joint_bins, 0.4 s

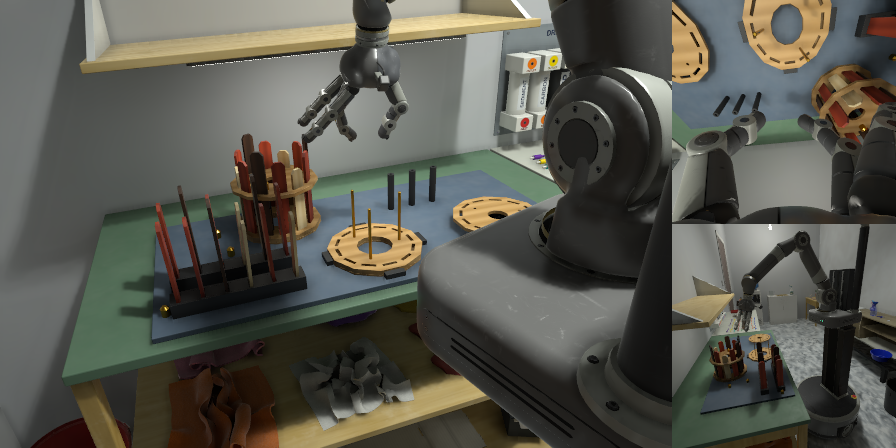R joints 13 24 1 104 -13 45 -88, 635 -134 241, 22 -6 -97, 42 91 4, 44, tips 0 -38 176, 30 121 160, 0 29 178, -30 124 157. Torso joints 782. Base. Camera -137 426 521, 76 -46 -46, -55 -84 -6

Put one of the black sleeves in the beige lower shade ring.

146 163 125 102 136 109 125 64 128 131 128 128 127 129 128 127 128 128 128 128 128 128 128 128
